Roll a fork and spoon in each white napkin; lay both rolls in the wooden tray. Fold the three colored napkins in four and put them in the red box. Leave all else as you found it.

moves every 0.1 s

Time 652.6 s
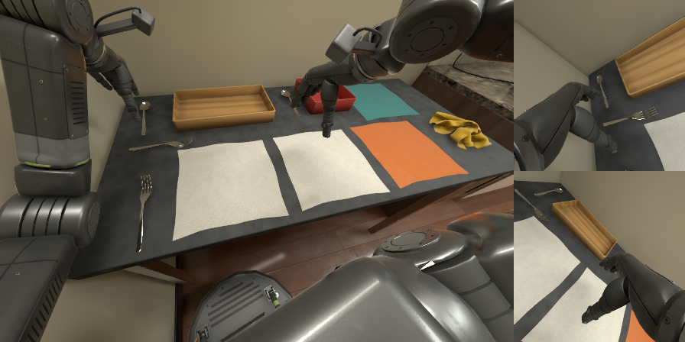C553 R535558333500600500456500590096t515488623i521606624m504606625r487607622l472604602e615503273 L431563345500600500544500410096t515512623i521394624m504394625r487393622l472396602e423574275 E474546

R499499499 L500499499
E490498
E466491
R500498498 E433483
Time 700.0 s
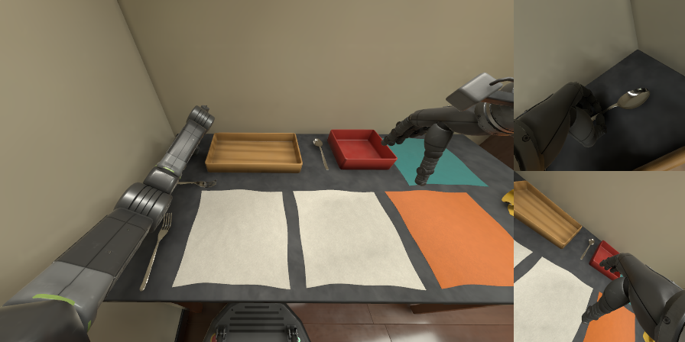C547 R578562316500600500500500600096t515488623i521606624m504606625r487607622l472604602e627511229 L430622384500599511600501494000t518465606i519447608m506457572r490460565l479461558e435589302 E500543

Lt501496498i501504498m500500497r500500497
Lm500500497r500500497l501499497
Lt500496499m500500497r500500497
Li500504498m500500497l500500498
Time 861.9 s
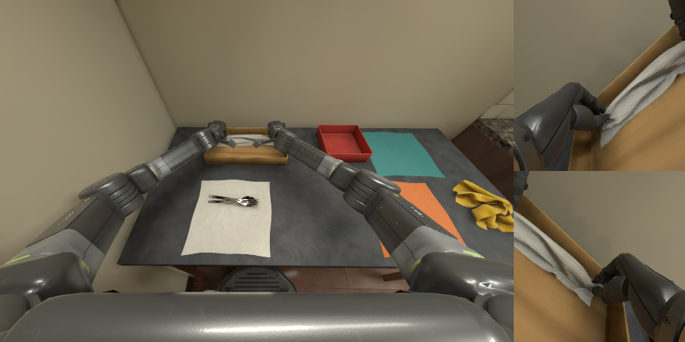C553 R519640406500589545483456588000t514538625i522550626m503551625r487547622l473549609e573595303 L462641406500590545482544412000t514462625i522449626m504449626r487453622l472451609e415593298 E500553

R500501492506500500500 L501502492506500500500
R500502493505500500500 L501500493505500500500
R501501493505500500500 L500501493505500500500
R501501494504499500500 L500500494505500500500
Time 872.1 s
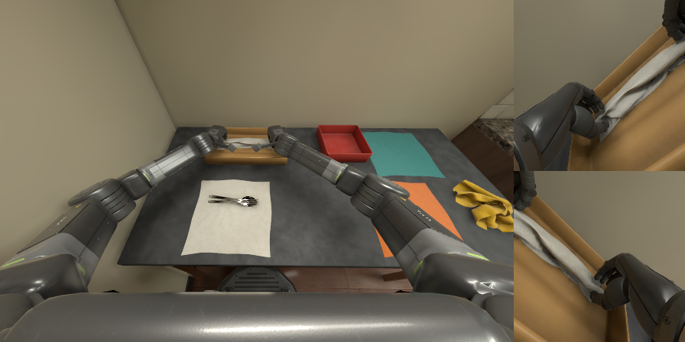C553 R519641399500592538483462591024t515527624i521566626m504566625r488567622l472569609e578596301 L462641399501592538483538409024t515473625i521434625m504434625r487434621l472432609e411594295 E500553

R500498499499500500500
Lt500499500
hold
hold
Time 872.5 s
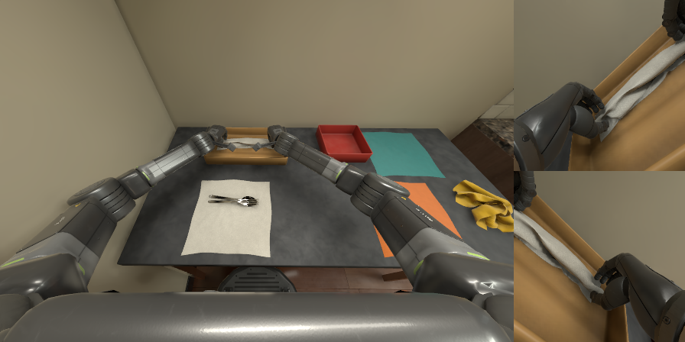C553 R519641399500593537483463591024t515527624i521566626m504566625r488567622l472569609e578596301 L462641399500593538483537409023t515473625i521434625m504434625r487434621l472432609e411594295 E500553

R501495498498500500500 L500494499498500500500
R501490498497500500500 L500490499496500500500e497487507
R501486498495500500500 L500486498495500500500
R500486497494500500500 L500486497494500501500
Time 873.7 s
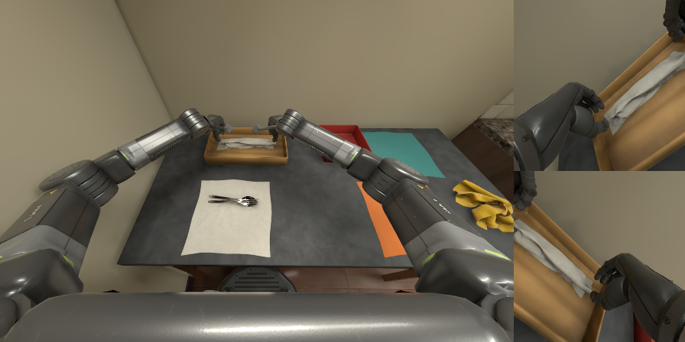C553 R519626391500598520483480597024t515527624i521566626m504566625r488567622l472569609e583586305 L462626392501598520483520404023t515473625i521434625m504434625r487434621l472432609e405582299 E500553

R501489489497500500500 L501489489
R500490490498500500500 L500490490498500500500
L500493493
R500496497
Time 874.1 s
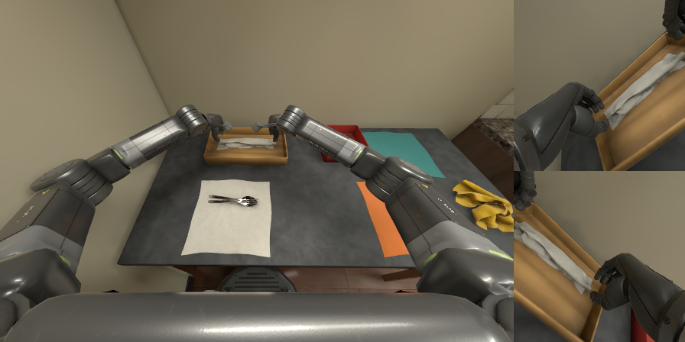C553 R519623389500598518483482597024t515527624i521566626m504566625r488567622l472569609e584585305 L462623389501598518483518403023t515473625i521434625m504434625r487434621l472432609e403580298 E500553

hold
hold
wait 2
B493496500
B481489499
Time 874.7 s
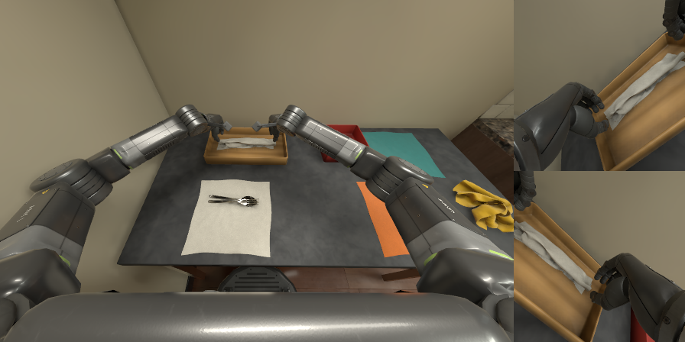C553 R519624388500598517483483597024t515527624i521566626m504566625r488567622l472569609e585585304 L462624388501598517483517403023t515473625i521434625m504434625r487434621l472432609e404580297 E500553

L502497496500500501500 B468481499
B458475499
B452472499
L502498498 B451471498
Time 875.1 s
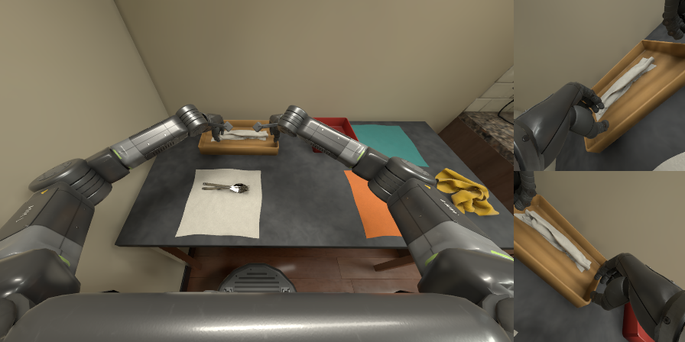C553 R520623388500598518483482597024t515527624i521566626m504566625r488567622l472569609e585585304 L462623388500598518482517403023t515473625i521434625m504434625r487434621l472432609e403580297 E500553

B453473499
B459476499
R498501503499500500500 B468482499
B481489499
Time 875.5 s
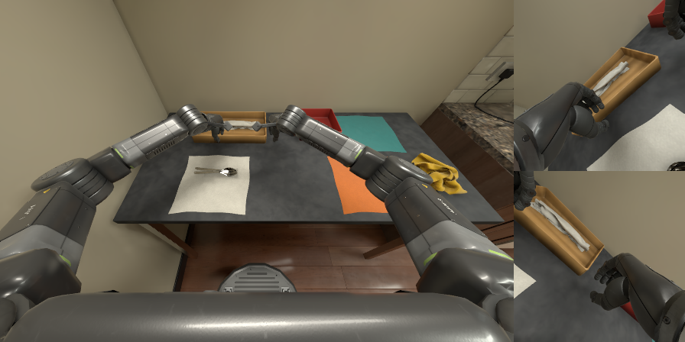C553 R519623390500598518483482597024t515527624i521566626m504566625r488567622l472569609e583585307 L461623390500598518483517403023t515473625i521434625m504434625r487434621l472432609e403580300 E500553

hold
hold
hold
hold
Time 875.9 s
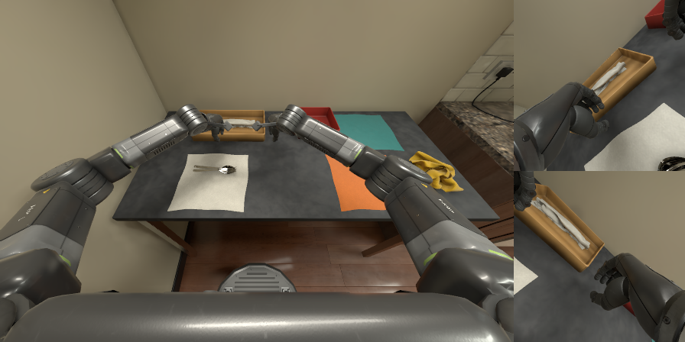C553 R519624389500599517483483597024t515527624i521566626m504566625r488567622l472569609e584585305 L462624389500599517483517403023t515473625i521434625m504434625r487434621l472432609e404580298 E500553

R502498496
hold
hold
hold
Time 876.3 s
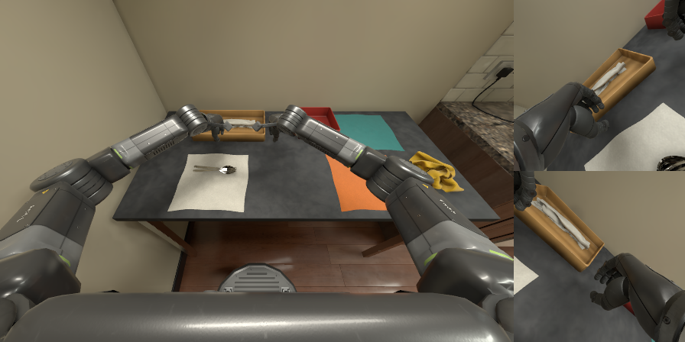C553 R519623389500598517483483597024t515527624i521566626m504566625r488567622l472569609e584585305 L462623389500598517483517403023t515473625i521434625m504434625r487434621l472432609e403580298 E500553

hold
hold
hold
hold
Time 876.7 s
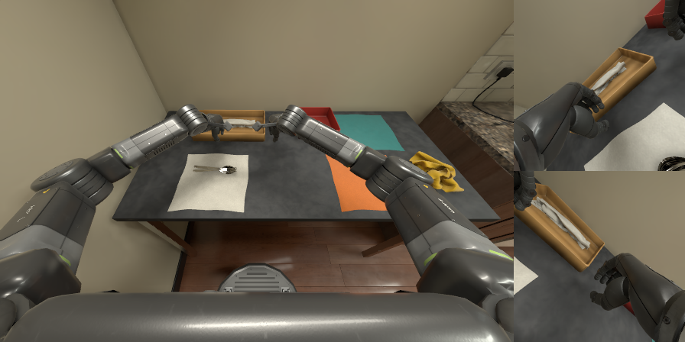C553 R519623388500599517483483597024t515527624i521566626m504566625r488567622l472569609e584585305 L462623389500599517483517403023t515473625i521434625m504434625r487434621l472432609e403580298 E500553

Le505512497
Le509523495
Le513528494
Le514527494
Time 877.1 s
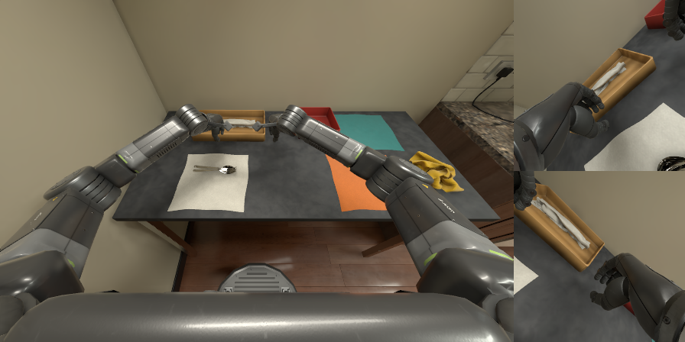C553 R519623389500599517483483597024t515527624i521566626m504566625r488567622l472569609e584585305 L462623389500599517483517403023t515473625i521434625m504434625r487434621l472432609e406587296 E500553

Le516526493
Le518525493
Le521525493
Le522523494
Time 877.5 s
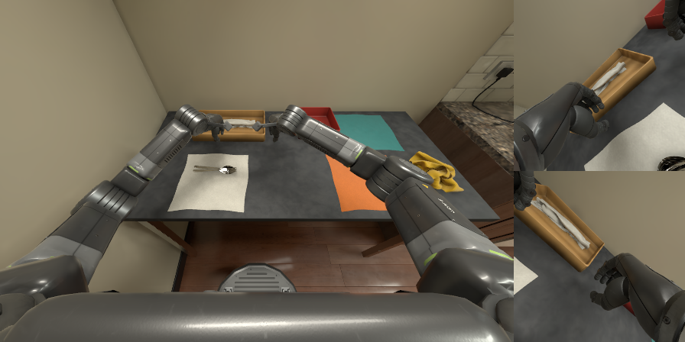C553 R519623389500599517483483597024t515527624i521566626m504566625r488567622l472569609e584585305 L462623389500598517482517403023t515473625i521434625m504434625r487434621l472432609e413597294 E500553

hold
hold
L500499499
hold
hold
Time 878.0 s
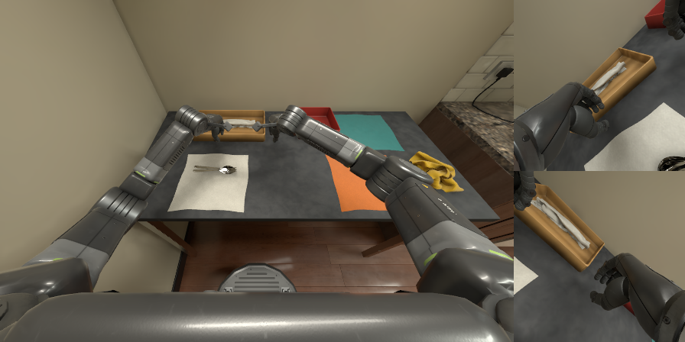C553 R519624389500599517483483597024t515527624i521566626m504566625r488567622l472569609e584585305 L462624389500598517483517403023t515473625i521434625m504434625r487434621l472432609e416601293 E500553

R493500497499500500500t500495500i500505500m500505500r500505500l500505500 L493500497499500500500t500505499i500495500m500495500r500495500l500495500
R485502496 L486501495498500500500
R479503495498500500500 L479503493498500500500t500504500
R477504494498500500500 L477504493498500500500
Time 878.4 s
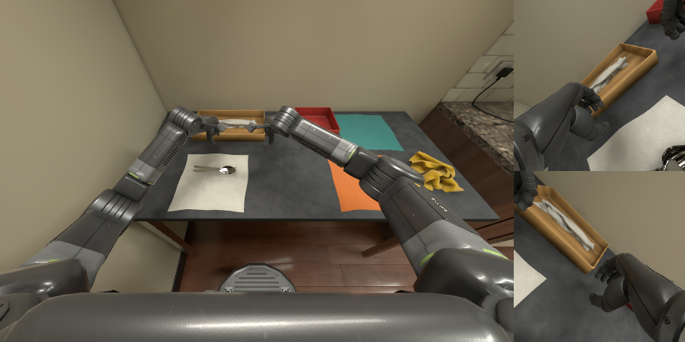C553 R513625387500599515483485597033t515523624i521571626m504571625r488571622l472573609e580586306 L456625387500599515483515403033t515477624i521430625m504430625r487429621l472427609e413600291 E500553

R475505493497500500500 L476506492497500500500
R474507492497499500500 L476507492497500500500
R473510491497499500500 L475509491496499500500
R472511490496500500500 L474510490496499500500
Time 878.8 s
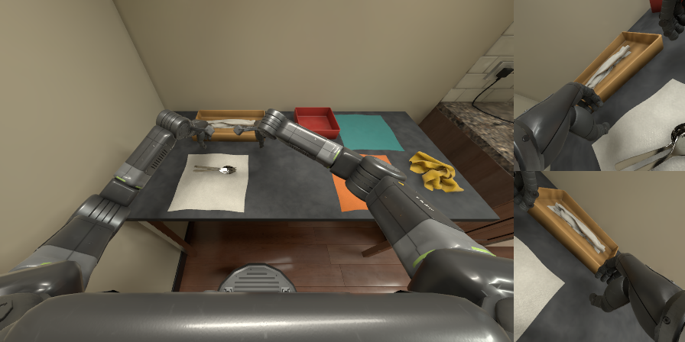C553 R505628385500599511482489598033t515523624i521571626m504571625r488571622l472573609e573587307 L448628384500599511483511402033t515478624i521430625m504429625r487429621l472427609e407600287 E500553

R472512490496500500500 L474511490496500500500
R473512490496500500500 L475513490496500500500
R475514490497500500500e479502501 L477514491496500500500
R477514490497500500500 L480514491497500500500
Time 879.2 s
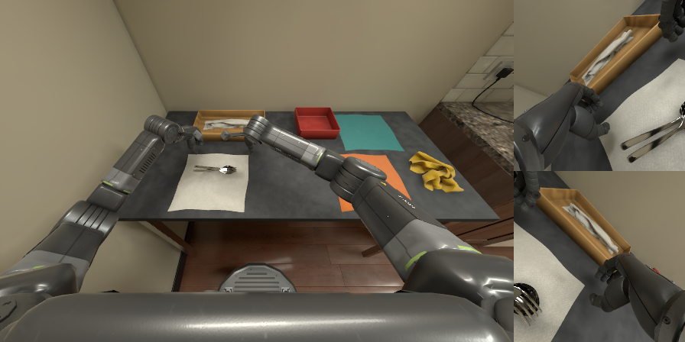C553 R493634381500600506483495598033t515523624i521571626m504571625r488571622l472573609e564588308 L436634380500600505483505402033t515478624i521430625m504429625r487429621l472427609e402600283 E500553

R481514490497500500500 L483515492497500500500
R484514490497500500500 L486514492497500501500
R486514491497500500500 L488513493497500501500
R488512492497500501500 L490512494497500500500
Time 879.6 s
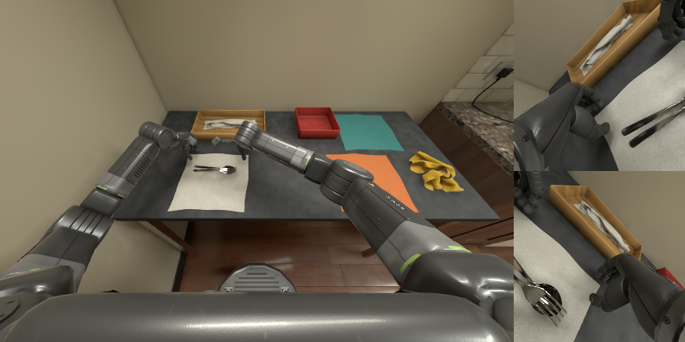C553 R487639378500600502482498598033t515523624i521571626m504571625r488571622l472573609e557590307 L431639378500600502483502401033t515478624i521430625m504429625r487429621l472427609e400601280 E500553

R493507495 L494507496
hold
R501499499
L501498499
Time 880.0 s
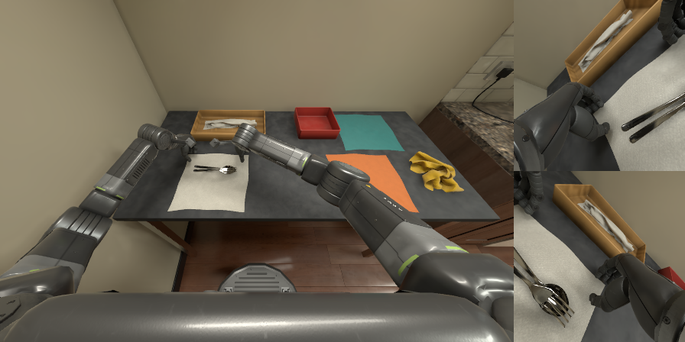C553 R485641376500600500482500598033t515523624i521571626m504571625r488571622l472573609e555591307 L430641377500600500483500401033t515478624i521430625m504429625r487429621l472427609e399601280 E500553

hold
hold
R501502500 L501502500
R501505500 L501505500
R501508500 L501507500
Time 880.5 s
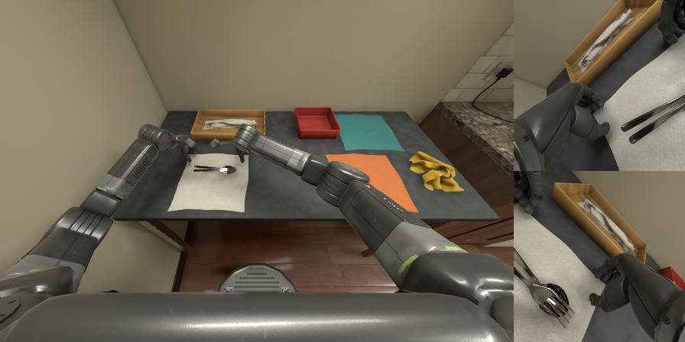C553 R485642377500600500482500598033t515523624i521571626m504571625r488571622l472573609e555591307 L430642377500600500483500401033t515478624i521430625m504429625r487429621l472427609e400601280 E500553

R501507500 L501507500
hold
R501501499 L501501499
L501499499
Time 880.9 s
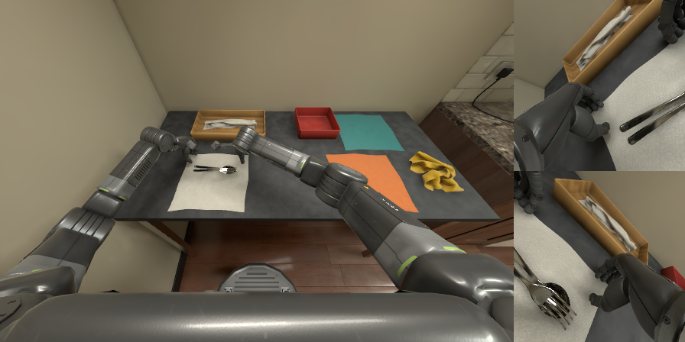C553 R485645377500600500482500598033t515523624i521571626m504571625r488571622l472573609e554592306 L430644377500600500483500401033t515478624i521430625m504429625r487429621l472427609e400602280 E500553

hold
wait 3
R501500499 L501500499
R501501499 L501501499
R501502499 L501502499
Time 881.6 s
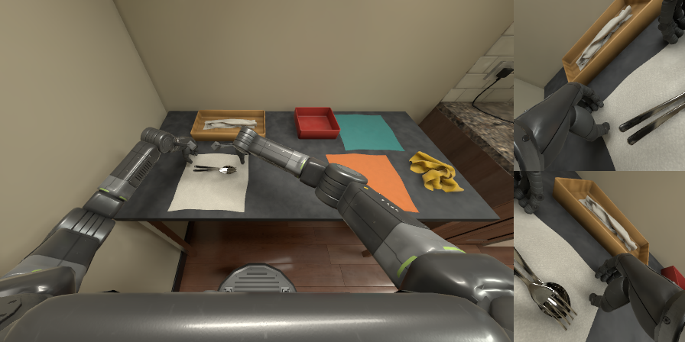C553 R485645377500600500482500598033t515523624i521571625m504571625r488571622l472573609e554592306 L430645378500600500483500401033t515478624i521430625m504429625r487429621l472427609e400602280 E500553

R501502499 L501502499
R501503499 L501503499
R501504499 L501504499
hold
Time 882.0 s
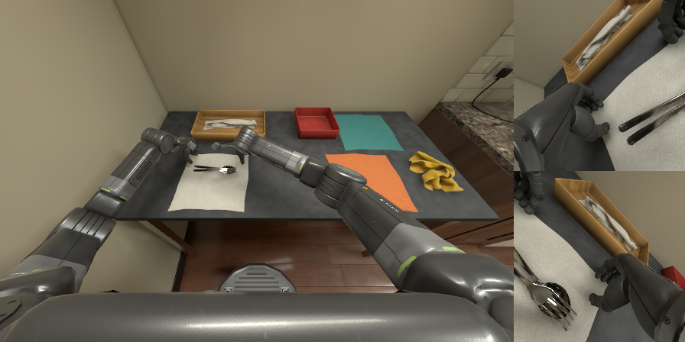C553 R484645378499600501482499598033t515523624i521571625m504571625r488571622l472573609e554592307 L429645378500600500483500401033t515478624i521430625m504430625r487429621l472427609e400602280 E500553

R501503499
Li500499501
Lm500499501
Rt501500501i500501500 Lt500499500
hold
Li501498500
Rt501505500i500495500m500496500r500494500l500495500 Lt500494500i500505500m500505500r500505500l500505500
Rt501506500 L501503499
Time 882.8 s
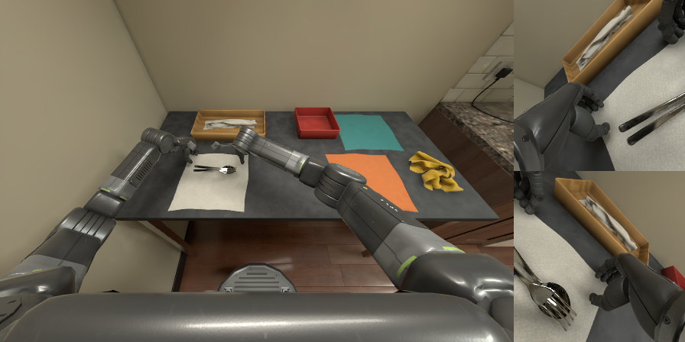C553 R484645378499600500482500598032t514523625i521570625m504570625r488570622l472572609e553592307 L429645378500600501483501401032t515477624i521431626m504431625r487430621l472428609e400602280 E500553

R501503499i500495500m500495500r500494500l500495500 Li500505500m500505500r500505500l500505500
Rt501506500i500495500m500495500r500494500l500495500 Lt500495500i500506500m500505500r500505500l500505500
Rt500506499i500495500m500495500r500494500l500495500 Lt500495500i500506500m500505500r500505500l500505500
Rt500506499i500495500m500495500r500494500l500495500 Lt500494500i500506500m500505500r500505500l500506500
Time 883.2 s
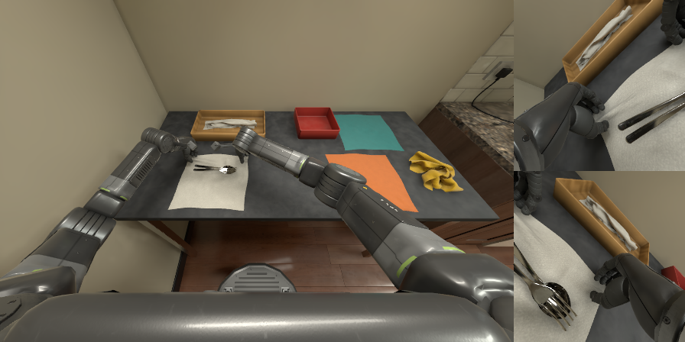C553 R484645377499600500482500598020t515529625i521563625m504563625r488562622l472565609e553592307 L429645378500600500483500401020t515473625i521438626m504438625r487437621l472435609e401602281 E500553

Rt500506500i500495500m500495500r500494500l500495500 Lt500494500i500506500m500505500r500505500l501506500
Ri500495500m500495500r500494500l500495500 Lt500493500i500506500m500505500r500505500l501506500
Rt500504500i500495500m500495500r500494499l500495500 L500503498t500492500i500506500m500505500r500505500l500506500
Rt501506500i500494500m500495500r500494499l500495500 Lt500492499i500507499m500505500r500505500l500505500
